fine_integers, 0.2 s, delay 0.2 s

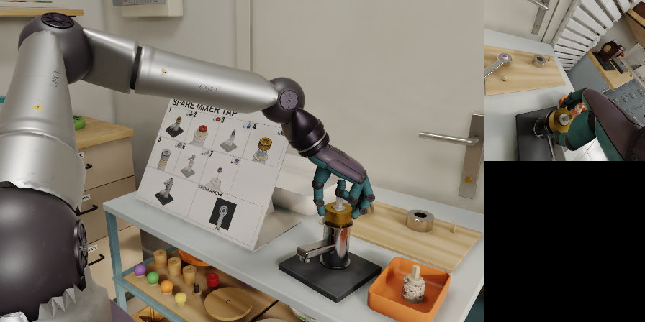R 600 -22 128, 1 2 -100, 63 -78 -1, 43, tips 15 17 124, 24 75 125, 6 75 125, -10 42 56, -22 42 51. Base. Camera -39 -345 462, 71 62 -32, 66 -75 -1
60001,-2227,12751,-29469,-10411,-174,4286,1508,1678,12440,2428,7458,12521,632,7470,12539,-1007,4218,5605,-2188,4157,5072,0,0,0

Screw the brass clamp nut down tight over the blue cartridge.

59992,-2110,12697,-31073,4707,1,2838,1681,3460,12128,2276,6515,12343,553,6516,12333,-1056,4170,5665,-2114,4075,5133,-3,13,2
